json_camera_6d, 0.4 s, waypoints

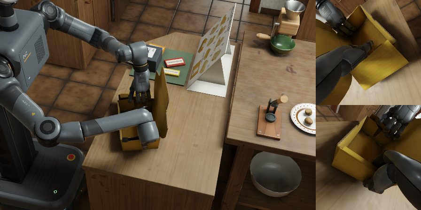R -54 165 1720, 0 70 71, -1 -71 70, 5, tips 16 37 122, 24 57 124, 6 60 124, -14 62 120. L -78 -51 1855, 2 42 91, -14 -90 41, 0, tips 66 -95 80, 27 -80 105, 6 -85 111, -16 -79 106. Base. Camera 2179, 4 -70 -72
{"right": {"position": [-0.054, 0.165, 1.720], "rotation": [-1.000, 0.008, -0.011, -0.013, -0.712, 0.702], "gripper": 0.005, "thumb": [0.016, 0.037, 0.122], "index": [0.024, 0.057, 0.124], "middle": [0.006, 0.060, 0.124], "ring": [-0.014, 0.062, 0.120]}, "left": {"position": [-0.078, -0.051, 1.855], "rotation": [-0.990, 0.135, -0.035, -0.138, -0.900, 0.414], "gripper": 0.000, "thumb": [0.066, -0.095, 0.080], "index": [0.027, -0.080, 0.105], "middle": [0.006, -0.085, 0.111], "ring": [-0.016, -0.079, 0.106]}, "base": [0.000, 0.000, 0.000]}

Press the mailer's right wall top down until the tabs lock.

{"right": {"position": [-0.054, 0.166, 1.721], "rotation": [-1.000, 0.006, -0.012, -0.012, -0.721, 0.693], "gripper": 0.000, "thumb": [0.018, 0.045, 0.120], "index": [0.025, 0.054, 0.123], "middle": [0.006, 0.058, 0.123], "ring": [-0.014, 0.060, 0.120]}, "left": {"position": [-0.074, -0.074, 1.868], "rotation": [-0.989, 0.142, -0.043, -0.147, -0.900, 0.411], "gripper": 0.000, "thumb": [0.067, -0.095, 0.079], "index": [0.027, -0.080, 0.105], "middle": [0.006, -0.084, 0.111], "ring": [-0.016, -0.079, 0.106]}, "base": [0.000, 0.000, 0.000]}
